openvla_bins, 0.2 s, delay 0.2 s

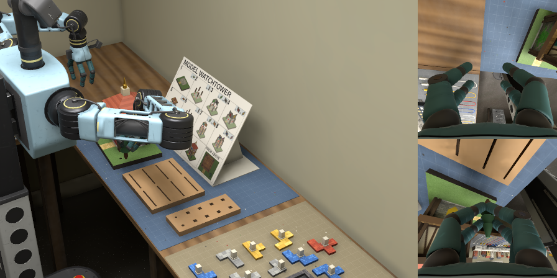R -263 21 2183, -36 65 68, -54 45 -71, 0, tips 19 -8 128, 19 4 126, -19 15 131, -19 -14 131. L -461 -222 2401, 0 84 54, 60 43 -67, 50, tips 19 33 131, 19 -33 131, -19 -33 131, -19 33 131. Base. Camera 1305, 0 -84 -54

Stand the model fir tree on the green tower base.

126 130 132 128 128 128 18 128 121 131 128 139 132 128 139 133 128 117 133 128 128 128 128 128 128 114 128 128 128 128 128 128 128 128 128 128 128 128 128 128 128
